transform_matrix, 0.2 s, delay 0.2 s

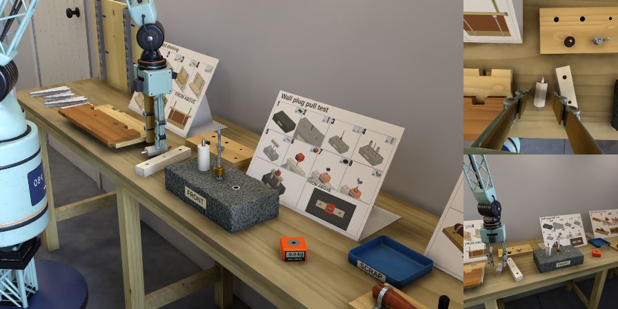R 515 81 59, 0 0 -100, 57 -82 0, 58. Base. Camera 877 -1684 766, -6 92 -39, 100 7 1
matrix: 0.825 0.565 -0.003 0.515 0.565 -0.825 0.004 0.081 -0.001 -0.005 -1.000 0.059; gripper: 0.058
base: 0.000 0.000 0.000

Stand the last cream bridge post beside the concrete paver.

matrix: 0.825 0.565 0.000 0.515 0.565 -0.825 0.004 0.081 0.002 -0.003 -1.000 0.029
